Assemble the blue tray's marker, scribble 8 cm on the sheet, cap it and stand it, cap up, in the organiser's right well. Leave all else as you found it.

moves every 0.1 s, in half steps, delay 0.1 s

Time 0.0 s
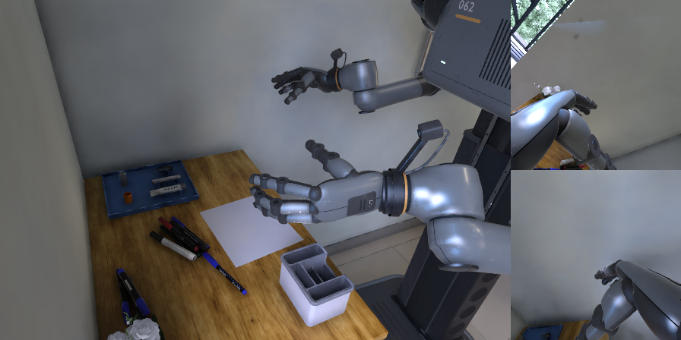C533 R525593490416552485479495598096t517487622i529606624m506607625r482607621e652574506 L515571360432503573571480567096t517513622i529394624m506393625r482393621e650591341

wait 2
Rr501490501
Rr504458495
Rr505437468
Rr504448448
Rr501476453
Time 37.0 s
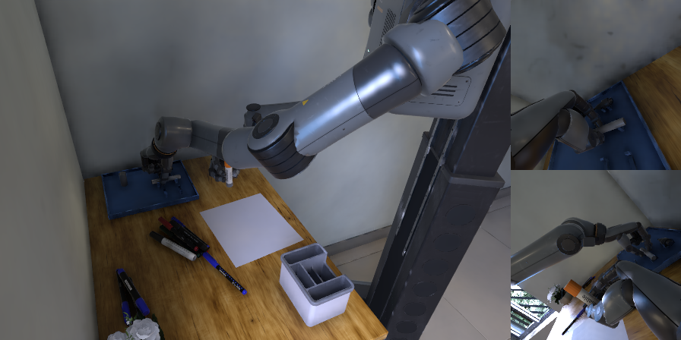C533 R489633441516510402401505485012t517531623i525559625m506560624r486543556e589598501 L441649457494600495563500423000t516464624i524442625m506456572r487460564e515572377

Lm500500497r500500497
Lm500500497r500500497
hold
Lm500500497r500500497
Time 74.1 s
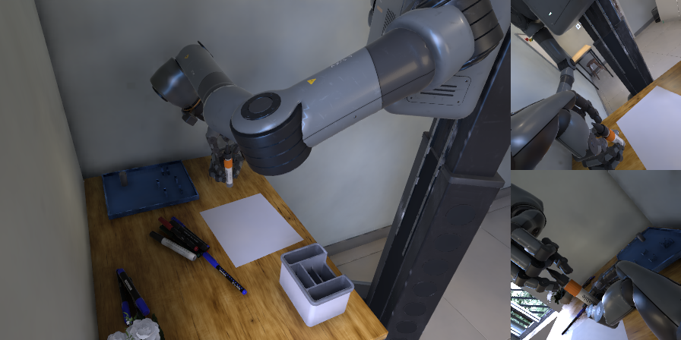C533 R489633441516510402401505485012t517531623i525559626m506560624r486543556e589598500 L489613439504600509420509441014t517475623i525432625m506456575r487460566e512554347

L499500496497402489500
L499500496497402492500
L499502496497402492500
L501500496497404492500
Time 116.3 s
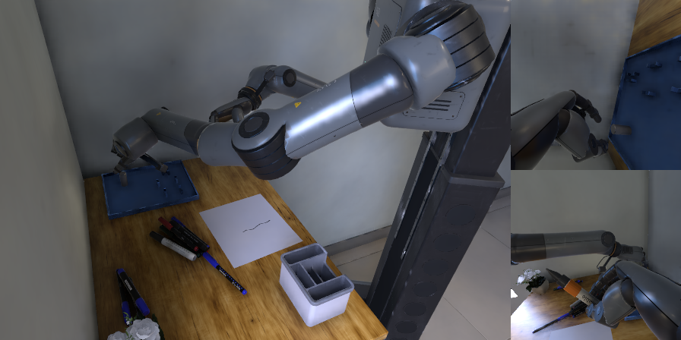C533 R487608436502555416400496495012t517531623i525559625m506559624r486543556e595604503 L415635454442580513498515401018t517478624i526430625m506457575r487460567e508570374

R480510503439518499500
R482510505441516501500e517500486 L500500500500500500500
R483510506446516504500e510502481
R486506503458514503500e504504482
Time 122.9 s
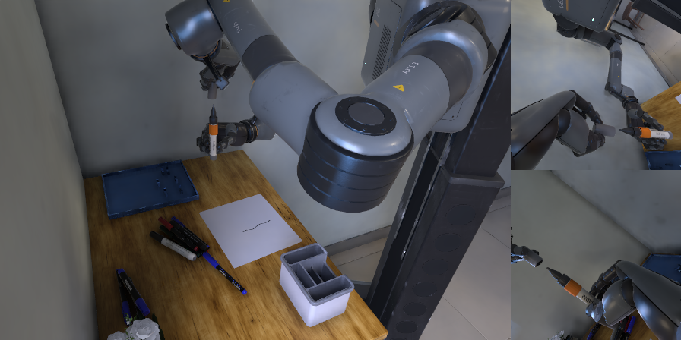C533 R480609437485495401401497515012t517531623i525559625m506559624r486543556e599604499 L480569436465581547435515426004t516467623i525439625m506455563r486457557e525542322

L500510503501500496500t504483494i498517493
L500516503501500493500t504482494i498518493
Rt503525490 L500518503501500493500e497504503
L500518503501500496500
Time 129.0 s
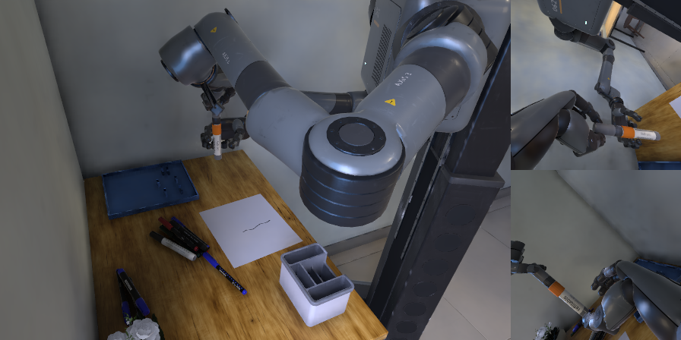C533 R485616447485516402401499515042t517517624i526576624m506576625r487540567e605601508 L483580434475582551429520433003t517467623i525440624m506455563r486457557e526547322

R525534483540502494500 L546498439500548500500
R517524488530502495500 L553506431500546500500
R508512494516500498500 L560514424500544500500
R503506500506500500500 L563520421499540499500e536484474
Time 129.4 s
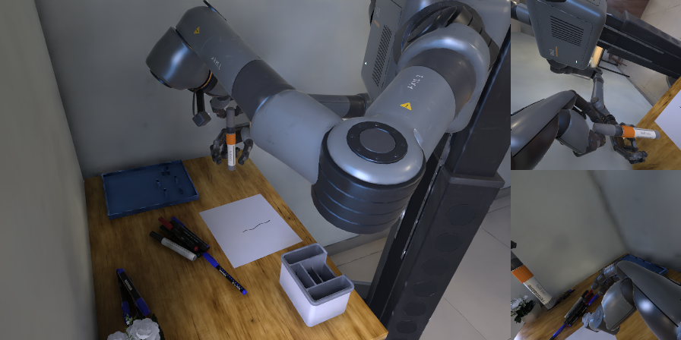C533 R490623444486542410401500515042t517517624i526576624m506576625r487540567e610601502 L494580420493581558410520461003t517467623i525440624m506455563r486457557e532547318

R500502500 L563522424497538497500e535478475
L563524424497538497500e534474477
L564524420499540499500
L564524420499540499500
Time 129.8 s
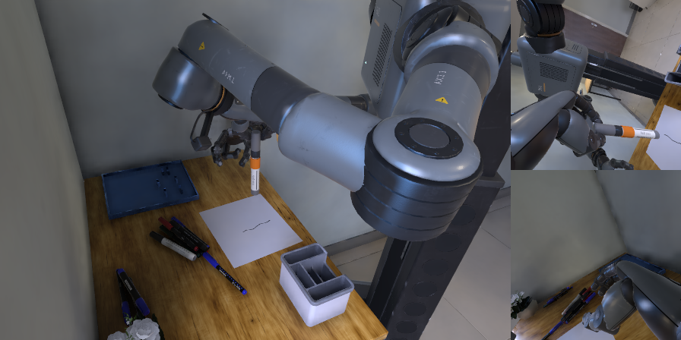C533 R491624444486543411401500515042t517517624i526576624m506576625r487540567e610601502 L508585402510582557403521488003t517467623i525440624m506455563r486457557e540541313

L561524426497536497500
L557528433497534497500
L551528438499532499500
L544526446500528497500
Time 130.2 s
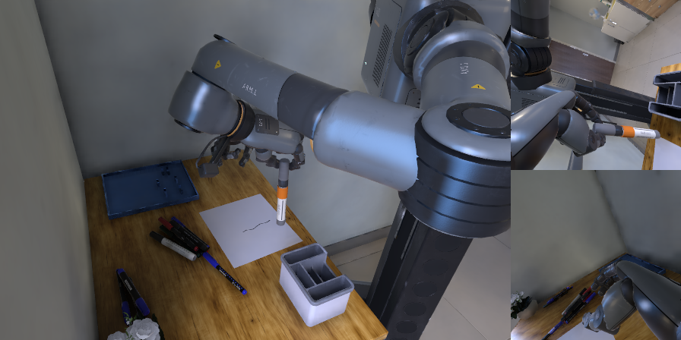C533 R490623444486542411401500515042t517517624i526576624m506576625r487540567e610601502 L523591385527581552404521516003t517467623i525440624m506455563r486457557e548536309

L536524454500522497500
L529518464499518499500
L521512476499512499500
L511508486499508499500
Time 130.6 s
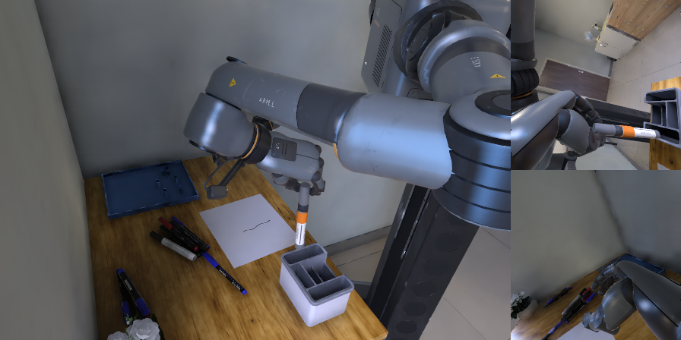C533 R490623444486543411401500515042t517517624i526576624m506576625r487540567e610601502 L529595376534581548407523528003t518467623i525440624m506455563r486457557e551533308

L506504494t503483495i499518493
hold
hold
hold
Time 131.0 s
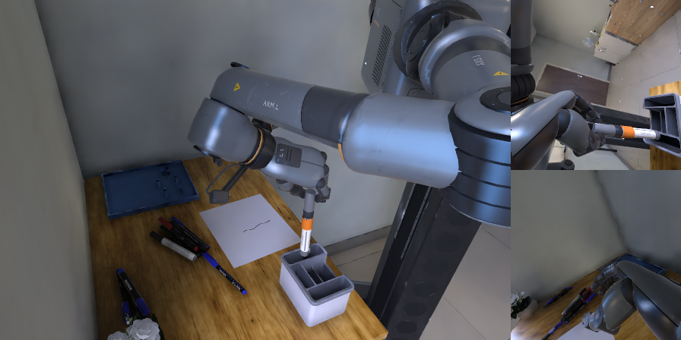C533 R490623444486543411401500515042t517517624i526576624m506576625r487540567e610601502 L530596376535581547407523530003t517467623i525440624m506455563r486457557e551533308

hold
hold
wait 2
L501502501
L503504503501500501500
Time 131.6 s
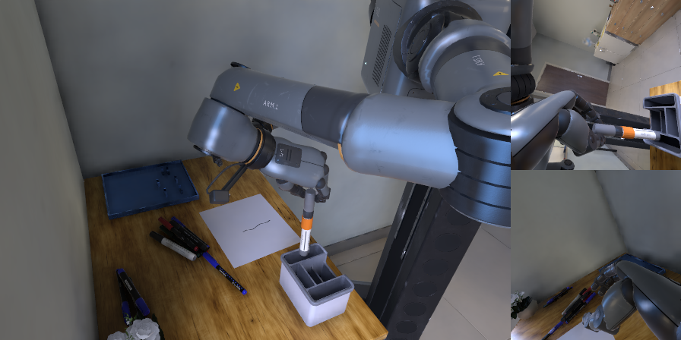C533 R490623444486543411401500515042t517517624i526576624m506576625r487540567e610601502 L530596376535581547407523530003t516467623i525440624m506455563r486457557e551533308

L504506504503500503500
L506508503503500503500
L506508503503500503500
L506508503503500503500
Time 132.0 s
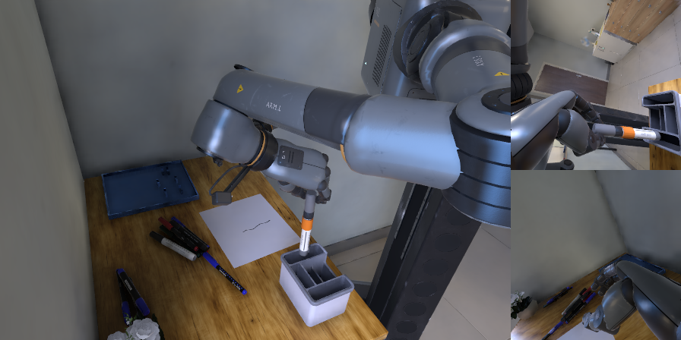C533 R490623444486543411401500515042t517517624i526576624m506576625r487540567e610601502 L531597376534580549407521530003t516467623i525440624m506455563r486457557e552533308

L504508504501500504500
L503508503
L501508501
L501510501
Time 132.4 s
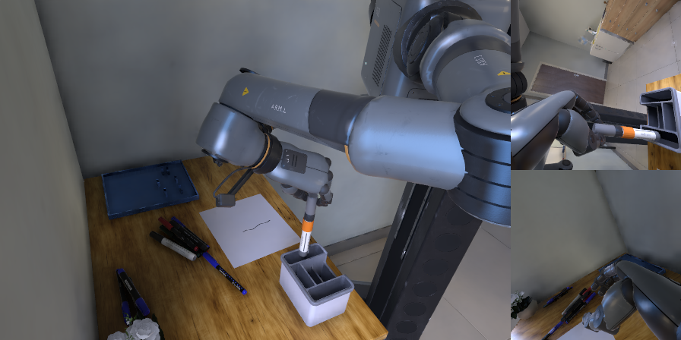C533 R490623444486543411401500515042t517517624i526576624m506576625r487540567e610601502 L532599377532581549407519531003t516467623i525440624m506455563r486457557e552533308

L500510500
L500510500
L500508500
L500504500
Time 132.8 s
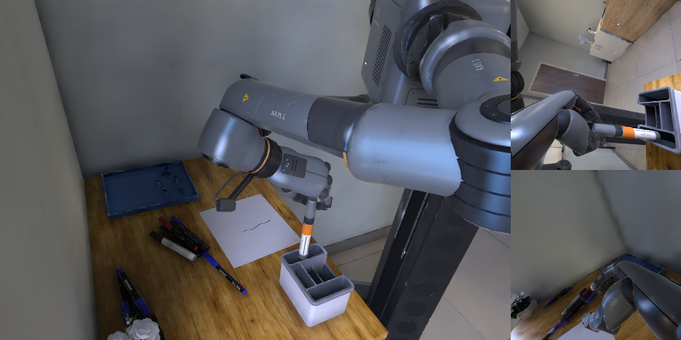C533 R490623444486543411401500515042t517517624i526576624m506576625r487540567e610601502 L532602377533581549407519531003t516467623i525440624m506455563r486457557e552535308

L500502500
hold
hold
L500510500
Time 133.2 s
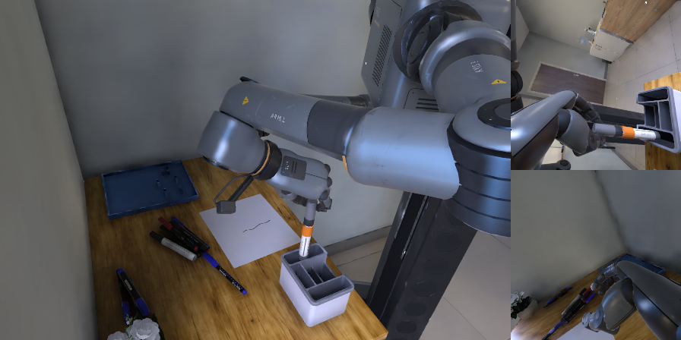C533 R490623444486543411401500515042t517517624i526576624m506576625r487540567e610601502 L532602377532581549407519531003t516467623i525440624m506455563r486457557e552535308

L500524500
L500536500
L500544500e493524504
L500546500t505482494i499517493e496528504
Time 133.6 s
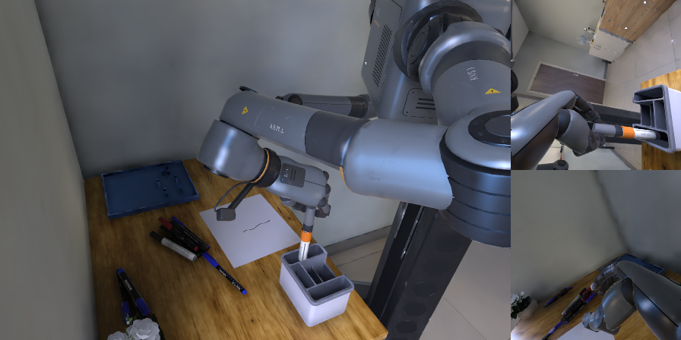C533 R490623444486543411401500515042t517517624i526576624m506576625r487540567e610601502 L532608377533581550407519531003t516467623i525440624m506455563r486457557e552540308

L500540500e499528504
L500528500
L500516500501500501500
L500508500
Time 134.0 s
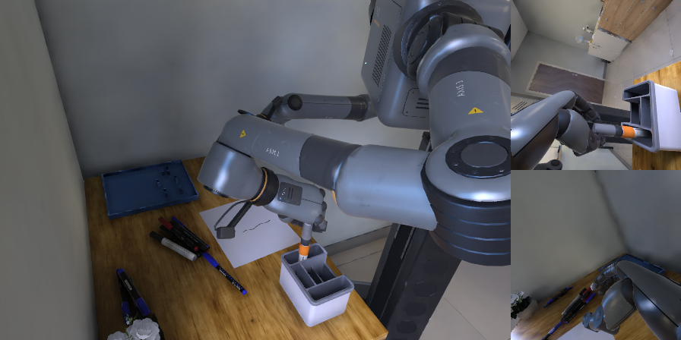C533 R490623444486543411401500515042t517517624i526576624m506576625r487540567e610601502 L532616377533580550407519531003t517467624i525440624m506455563r486457557e551545309

hold
hold
hold
hold
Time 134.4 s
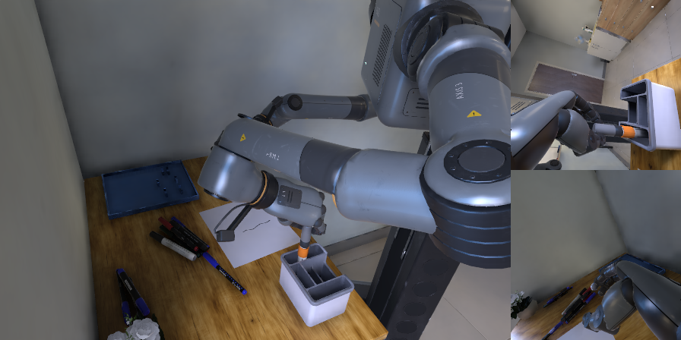C533 R490623444486543411401500515042t517517624i526576624m506576625r487540567e610601502 L532616377532580550407518531003t517467624i525440624m506455563r486457557e551545309

L500500500
L500504500
L500508500
L500508500
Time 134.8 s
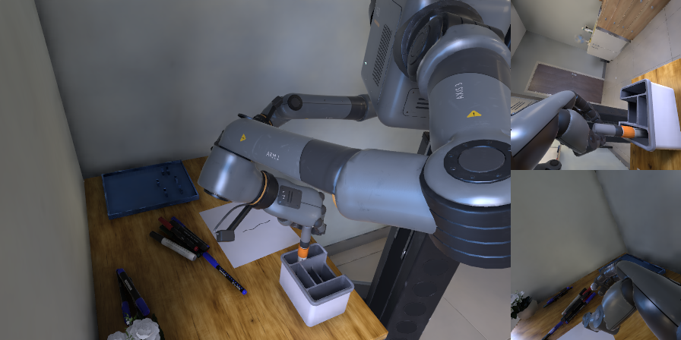C533 R490623444486543411401500515042t517517624i526576624m506576625r487540567e610601502 L532617377532580550407518531003t517467624i525440624m506455563r486457557e551546309

L500508500
L501508501
L501508501
L500498500
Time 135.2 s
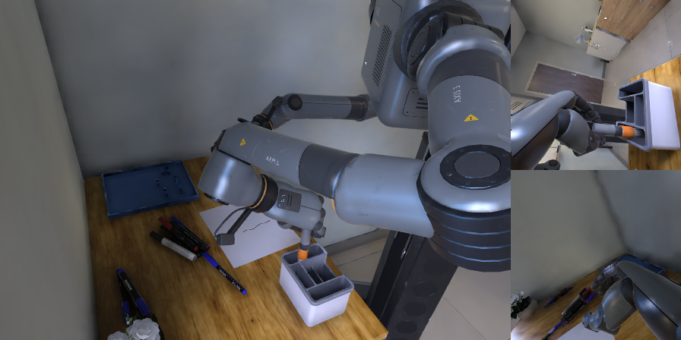C533 R491623444486542411401500515042t517517624i526576624m506576625r487540567e610601502 L532619377532580550407518531003t516467623i525440624m506455563r486457557e551547309

hold
hold
hold
hold
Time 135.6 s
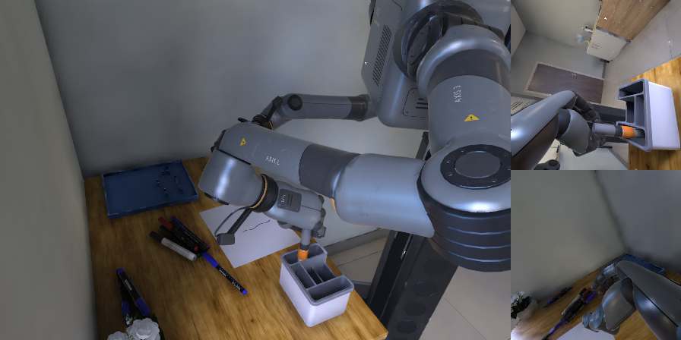C533 R490623444486543411401500515042t517517624i526576624m506576625r487540567e610601502 L532618377532580550407518531003t517467623i525440624m506455563r486457557e551546309

L500500500
Lt502490497i499510496
Lt500499500i500501500
Lt500501500i500499500
Lt500502500i500499500
Lt501502500i500499500
Lt501502500i500498500
Lt501507500i501493500m500501504r500501503
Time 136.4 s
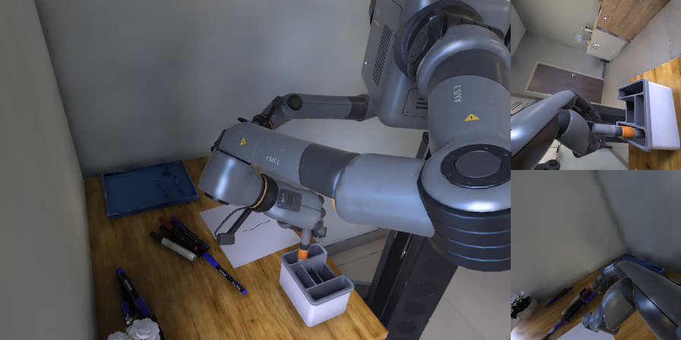C533 R490623444486543411401500515042t517517624i526576624m506576625r487540567e610601502 L532618377532580550407518531007t517470624i525437625m506455563r486457557e551546309

Lt500506500m500500506r500501505
Li501496500m500500506r500501505
Lm500500506r500501506
Lt500504500i500496500m500501505r500501505
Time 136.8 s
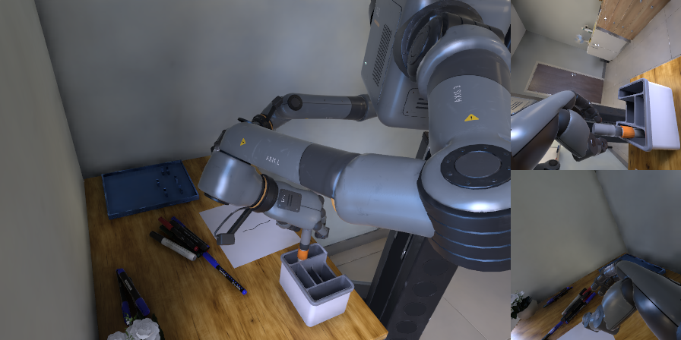C533 R490623444486543411401500515042t517517624i526576624m506576625r487540567e610601502 L532618377532580550407518531016t517476624i525431625m506455570r487459562e551546309

Lt500508500i501493500m500501504r500501504
L499494499m500501503
L496486493m500500502r500500501
L493474487
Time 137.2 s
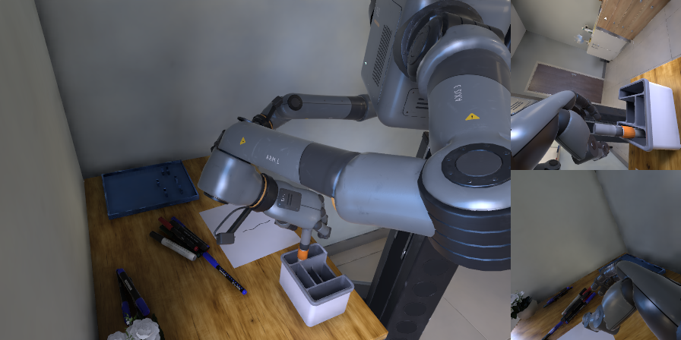C533 R490623444486543411401500515042t517517624i526576624m506576625r487540567e610601502 L531616376532580550407518531026t517483624i526424625m506456575r487460566e551545309

L491460483
L488448483
L490438485
L493438487
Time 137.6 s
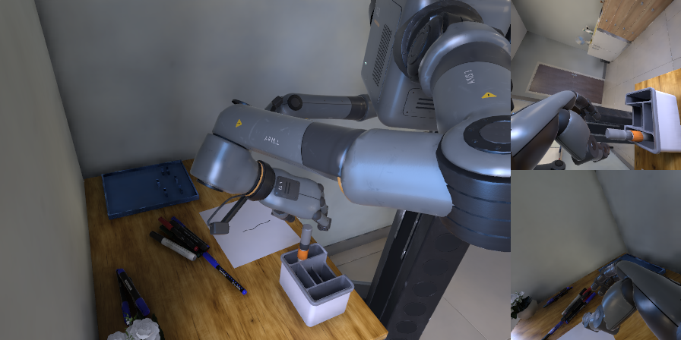C533 R490623444486542411401500515042t517517624i526576624m506576625r487540567e610601502 L529604373532581550407518531027t517484624i526424625m506456575r487460566e552536308

L497448492
L499466496
L499486499
hold
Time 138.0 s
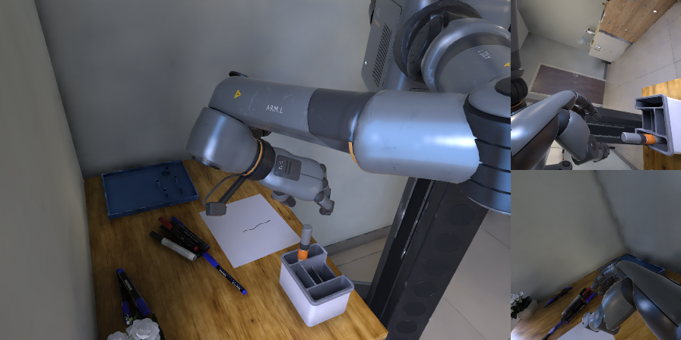C533 R491623444486542411401500515042t517517624i526576624m506576625r487540567e610601502 L528598372532580550407518531027t517484624i526424625m506456575r487460566e553530307

hold
hold
hold
hold
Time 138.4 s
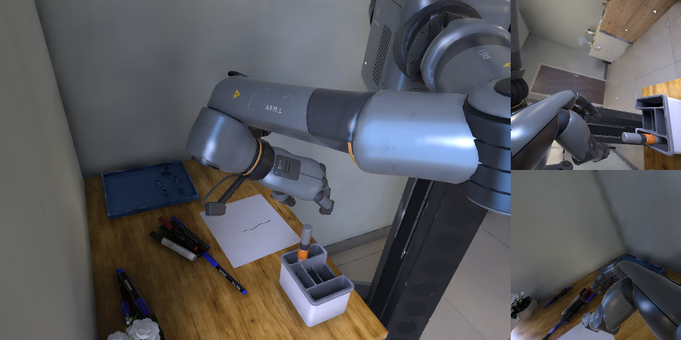C533 R490623444486543411401500515042t517517624i526576624m506576625r487540567e610601502 L528598372532580550407518531027t517484624i526424625m506456575r487460566e553530307

hold
hold
hold
hold
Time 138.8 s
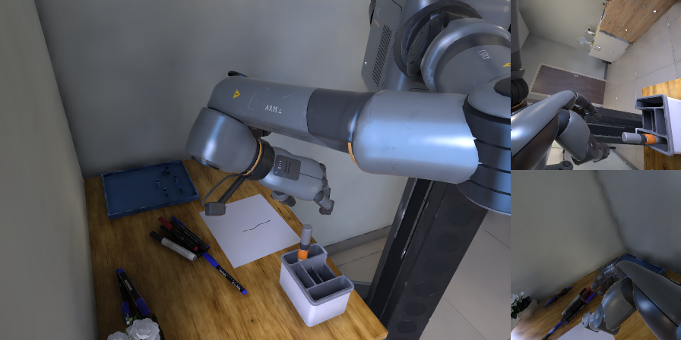C533 R490623444486543411401500515042t517517624i526576624m506576625r487540567e610601502 L528598372532580550407518531027t517484624i526424625m506456575r487460566e553530307

hold
